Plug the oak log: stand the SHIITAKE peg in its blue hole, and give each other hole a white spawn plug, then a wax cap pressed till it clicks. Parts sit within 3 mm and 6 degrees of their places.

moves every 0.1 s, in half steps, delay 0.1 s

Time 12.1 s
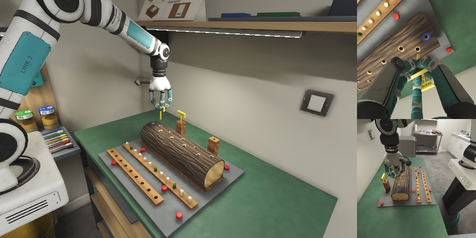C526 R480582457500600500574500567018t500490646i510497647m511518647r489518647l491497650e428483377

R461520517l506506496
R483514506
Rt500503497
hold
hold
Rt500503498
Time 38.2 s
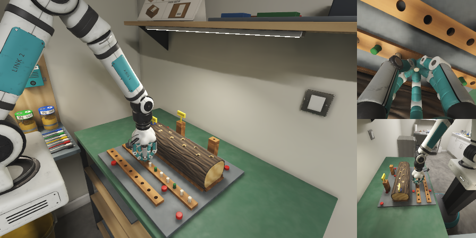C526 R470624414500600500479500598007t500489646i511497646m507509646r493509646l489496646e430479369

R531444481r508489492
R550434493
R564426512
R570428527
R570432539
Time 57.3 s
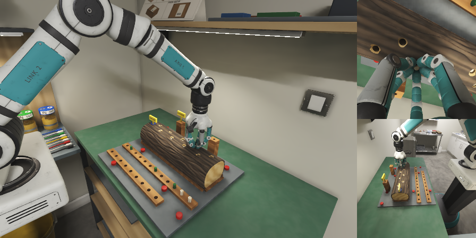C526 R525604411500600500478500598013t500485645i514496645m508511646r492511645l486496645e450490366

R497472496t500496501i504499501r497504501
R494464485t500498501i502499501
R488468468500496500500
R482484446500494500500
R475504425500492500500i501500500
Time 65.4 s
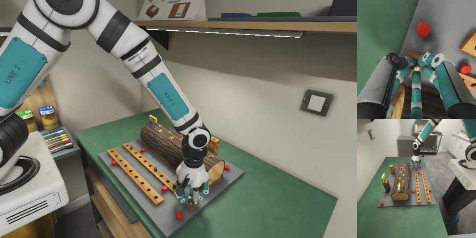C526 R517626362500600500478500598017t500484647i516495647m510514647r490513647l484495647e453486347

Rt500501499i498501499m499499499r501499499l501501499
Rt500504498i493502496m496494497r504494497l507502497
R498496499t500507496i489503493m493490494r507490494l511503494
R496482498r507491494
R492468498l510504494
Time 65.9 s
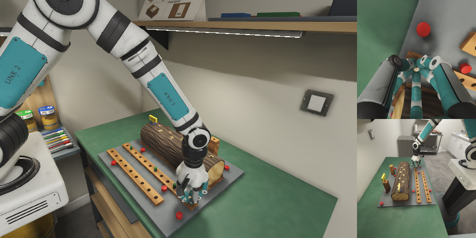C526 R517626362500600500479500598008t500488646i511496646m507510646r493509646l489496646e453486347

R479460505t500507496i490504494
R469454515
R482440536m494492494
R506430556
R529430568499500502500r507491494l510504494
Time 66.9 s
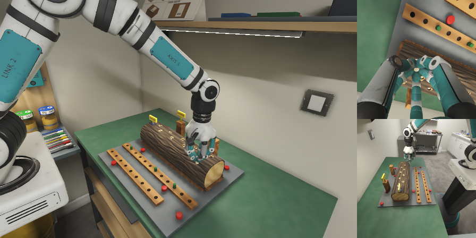C526 R526598386500600499479501598007t500488646i511496646m507509646r493509646l489496645e445482353

R558494543i487505492m492489492r508489492l513505492
R541508525
R519508511
R505502503
hold
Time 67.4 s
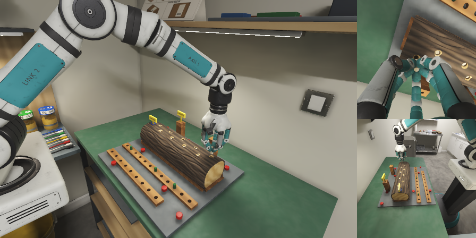C526 R539596396499600499479500598007t500488646i511496646m507509646r493509646l489496645e455491359

hold
R498512499
R498526499t500507496i490503494m494492494r506492494l510504494
R496532498t500502499i497501498m498497498r502497498l503501498
R499526497t500499500i501500500m500501500r500501500l499500500
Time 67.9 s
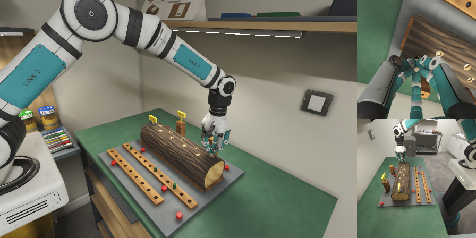C526 R539599396500600500479500598007t500488646i511496646m507509646r493509646l489496645e456492360

R499516497
Rt500499500m500500499r500501500
Ri501500500m500500499l499500500
Rt500497500i503499500m502502500r498502500l497499500
Rt500494500i507498500m504506500r496505500l494498500
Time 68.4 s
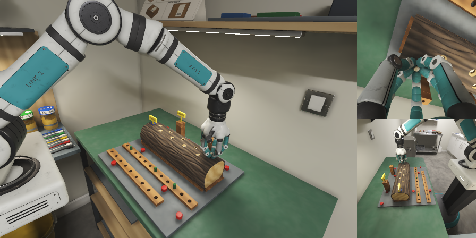C526 R539604396500600500479500598011t500486646i513496646m508511646r492511646l487496646e457493360

Ri506498500r496505500
hold
R496494498m502502501l498499501
R496480495t500496501i503499501m502503501r498503501l496499501
R490472485
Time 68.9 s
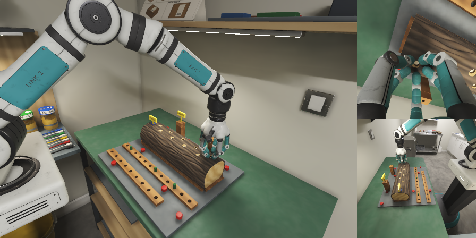C526 R539603396500600500479500598023t500480646i519494646m512516646r488516646l482494646e457493360

R476480461t500497500i502499500
R460494437500498500500
R450506417500496500500
R443516409500494500500i501500500
R439522407500494500500
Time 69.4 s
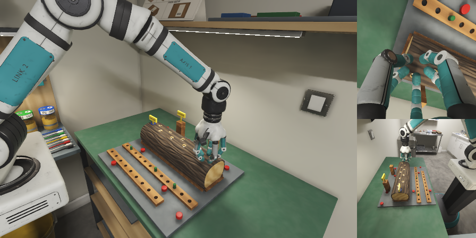C526 R531600384500600500477500597029t500477646i521493646m513519647r487518647l478493647e450485353

R439526407500494500500
R441530408500494500500
R443534409499494502500
R444542415497494501500
R452546426
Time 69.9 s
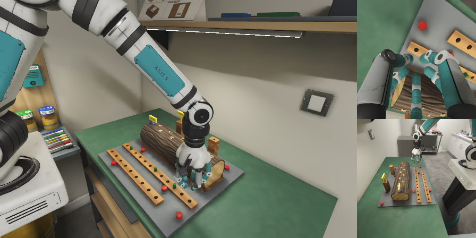C526 R516608359500600501471499596029t500477646i522493647m513519647r487518647l478493647e441478343

R468548450500498500500
R484542475500498500500
R493524492
hold
hold
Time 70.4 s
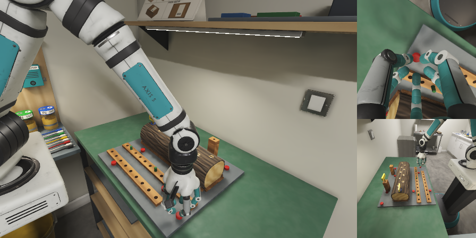C526 R508619348500600500469500595029t500477646i522493647m513519647r487518647l478493647e443478340

hold
hold
R500520500
R500538500
R500542500
R498534499t500501500i498500500m499498500r502498500l502501500
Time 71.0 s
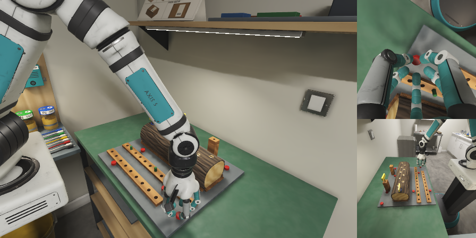C526 R508624348500600500469500595029t500477646i522493647m513519647r487518647l478493647e446480340

R498522499t500505500i495501500m497496500r503496500l505502500
Rm497496500r504495500l505502500
Rt500505500i495502500m497496500r503496500l506502500
Rt500505500i496502500m497496500
Rt500503499i495502498m497496498r503496497l505501497
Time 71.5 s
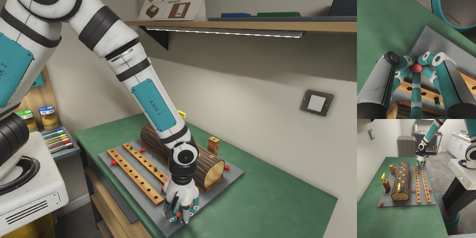C526 R508629348500600500469500595020t500482646i518494647m511515647r490514647l483495647e450483341

Rt500505497i491503495m495492495r506492494l509502495
R498496499t500507495i488504492m493490492r508489492l512503492
R499480502i489504493m494491493l511504493
R501462507m494492494r507491494l510504494
R509448530
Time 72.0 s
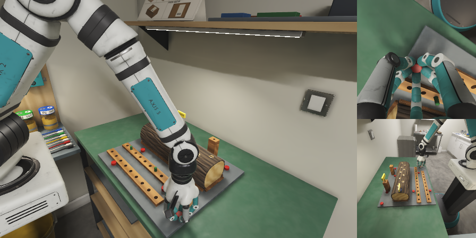C526 R509627348500600500469500595016t500483646i516495646m509513646r491512646l485495646e449482341

R519444556
R527442576
R529444584
R529446589
R530448590
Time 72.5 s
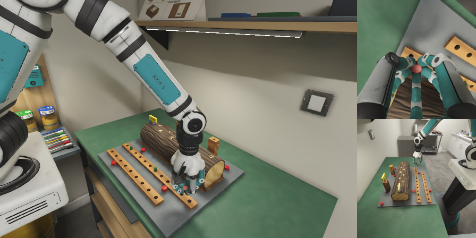C526 R514613364501600500469501595016t500484645i516495646m509513646r491512646l485495646e443479346

R532448591
R532450591
R530456587
R528466582
R522486560
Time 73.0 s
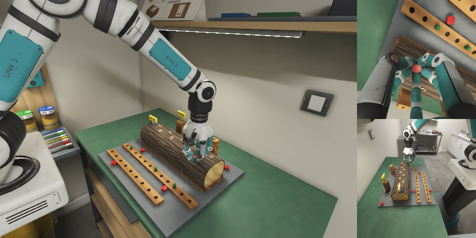C526 R523600389500600499469501595016t500484645i516495646m509513646r491512646l485495646e444482355

R514502537
R505506516
hold
hold
Ri489503494m495491495r507492495l509504495
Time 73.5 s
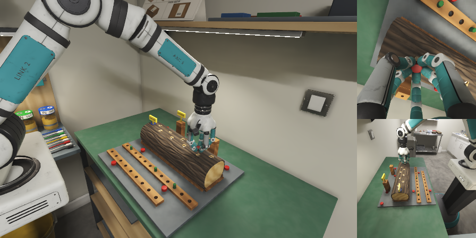C526 R526599399500600500469500595016t500484645i516495646m509513646r491512646l485495646e447485359

R499500497
R499508497
R499518497t500505498i492502496m496493496r505494496l507503496
R499522497t500502499i497501499m498498499r502498499l502501499
R499518497500498500500t500499500i501500500m500501500r499500500l500499500
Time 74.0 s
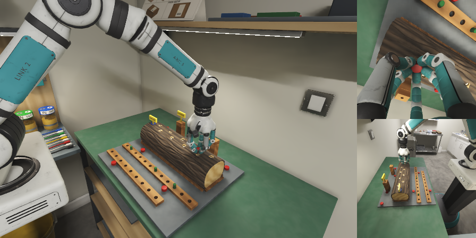C526 R526601399500600500469500595016t500484645i516494646m510513646r491513646l485496646e448485359

R499510497l499500500
Rt500499500m500501500r499501500l499500500
Rt500499500i501500500m501500500
Rt500497500i503499500m502502500r498503500l497499500
Rr498504500
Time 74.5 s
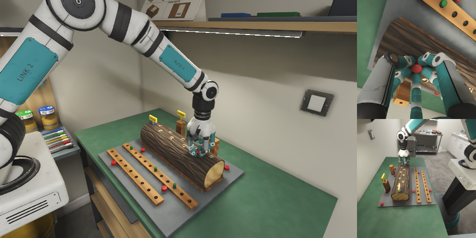C526 R526604398500600500468500595020t500482646i517494646m510515646r489514647l483495646e449486360

R498488499t500497500m502502500r498504500l497499500
R496472503i502499500m502502500r498503500l497499500
R491458520502502501500
R483454543t500499501i502500500m501502500l498499500
R474454563501502503500
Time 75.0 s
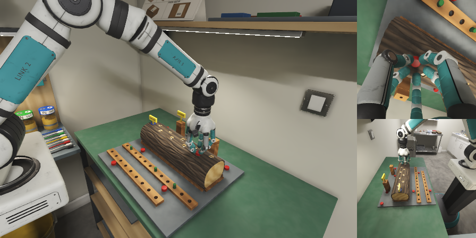C526 R526599400500600500469500595028t500478646i521493646m513517646r487518647l479494646e447485359

R468456578500504504500
R465458588500504504500
R464462590501504503500
R464466590503504504500
R465470593502506505500
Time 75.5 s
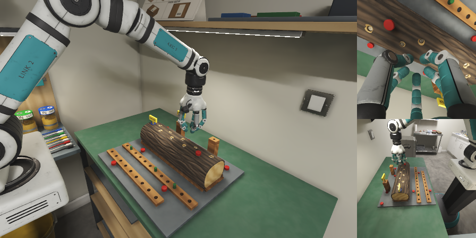C526 R518587422497600500472499596030t500477647i522493646m513519646r487519647l478493646e443485366

R465476593502506505500
R464480594502506505500
R464484594502506505500
R464490594503506506500
R462498593503506506500
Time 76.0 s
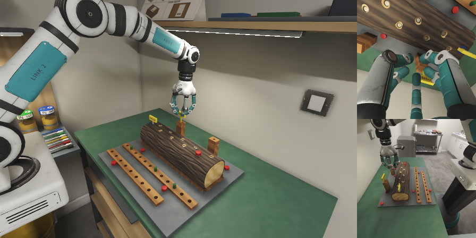C526 R508581448493600501477497597030t500477647i522493646m513519646r487519647l478493646e443491378

R462504593503506504500
R465514593503506504500
R466526591502506505500
R468540583502506505500
R469554577503506504500
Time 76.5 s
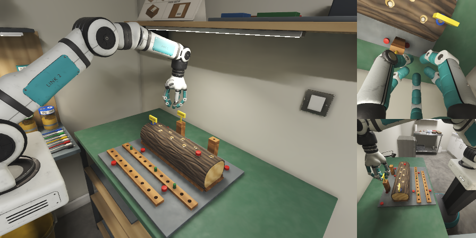C526 R498584474488599502483496598030t500477647i522493646m513519646r487519647l478493646e444506393

R473566565504504505500
R479580555504504505500
R486588538503504504500
R491594525501504503500
R494584511502504501500
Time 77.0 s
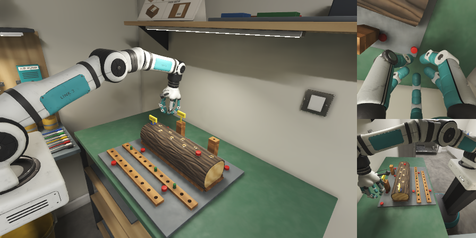C526 R492604492484599504488494599030t500477647i522493646m513519646r487519647l478493646e446527405

R496566503
R499538497
R500514496502500501500
R500500496
hold
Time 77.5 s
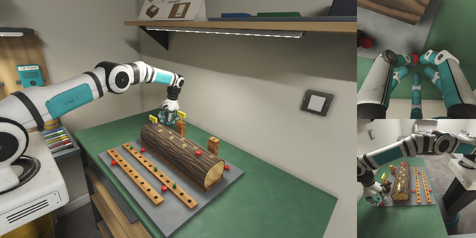C526 R491619494483598505490493599030t500477647i522493646m513519646r487519647l478493646e446536407

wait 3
R500496496
hold
hold
R498500495
R497518496
R497534496
R499540497
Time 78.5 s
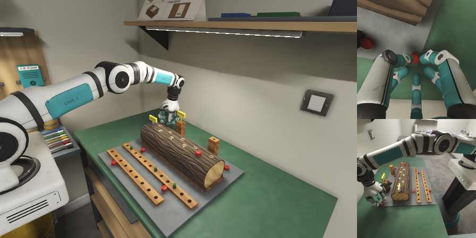C526 R491621494483598505490493599030t500477647i522493646m513519646r487519647l478493646e447536407

R499534497t500502500i499500500m499499500r501499500l501500500
R500520496t500505500i496501500m498496500r503496500l504501500
R499504497t500505500
R499498497t500505500i496501500m497496500r503496500l504501500
Rt500504500i496501500m497496500r503496500l504501500
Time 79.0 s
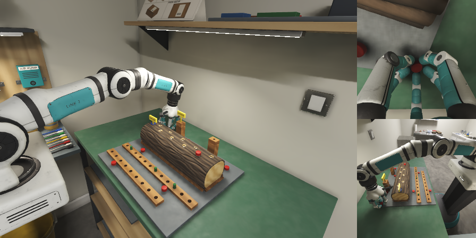C526 R491628494483598505489493599023t500481647i519494646m512516646r488516647l481494646e447541408

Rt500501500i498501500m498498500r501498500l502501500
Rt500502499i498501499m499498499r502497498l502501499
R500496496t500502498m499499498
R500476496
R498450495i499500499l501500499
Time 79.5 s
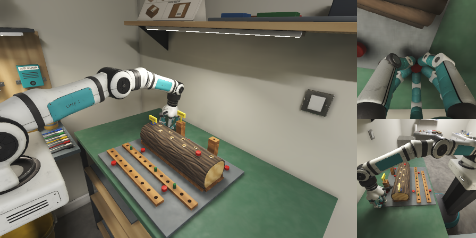C526 R491629494483598505489493599018t500483647i517495646m511514646r490514647l483495646e447541408

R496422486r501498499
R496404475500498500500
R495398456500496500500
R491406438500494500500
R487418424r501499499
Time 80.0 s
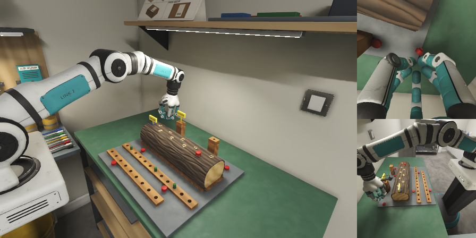C526 R490609489483598505488493599016t500485646i516495645m510514645r491513646l484495646e445522403

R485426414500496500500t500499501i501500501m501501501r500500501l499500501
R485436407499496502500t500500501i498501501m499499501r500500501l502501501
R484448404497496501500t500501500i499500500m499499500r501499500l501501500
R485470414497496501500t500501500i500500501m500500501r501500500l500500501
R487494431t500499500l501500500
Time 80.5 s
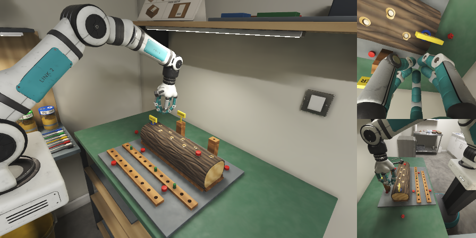C526 R486590466483598505484492598015t500485646i515495646m510513646r491512646l485495646e438495386

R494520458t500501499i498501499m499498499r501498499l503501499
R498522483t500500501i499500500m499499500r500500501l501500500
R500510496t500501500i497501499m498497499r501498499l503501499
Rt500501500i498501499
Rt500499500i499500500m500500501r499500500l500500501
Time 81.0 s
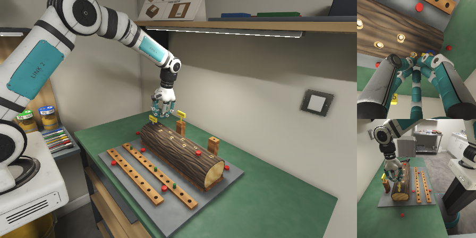C526 R485593457483598504483493598013t500485647i515495646m509512646r492512646l486495646e437490381

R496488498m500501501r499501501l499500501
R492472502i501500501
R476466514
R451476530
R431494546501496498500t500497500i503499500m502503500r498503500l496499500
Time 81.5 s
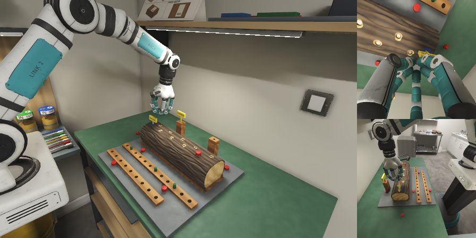C526 R482588458483598504483493598014t500484647i514495647m509512647r491512647l486496647e435488381

R423512553500486496500t500493500i507498500m504506500r496506500l493497500
R426524551500478491500t500493500i508497500m505506500r495507500l492497500
R436530542501470489500t500495500
R444532535502466488500
R449534531501466487500
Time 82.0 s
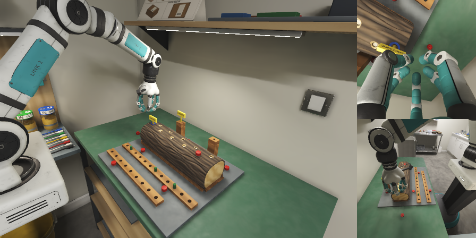C526 R464592472489599502468495595028t500477647i521493646m513518647r487518646l479493647e427490388

R451546530501466487500
R453562531500468488500
R458576527500476491500
R469588519
R482586508
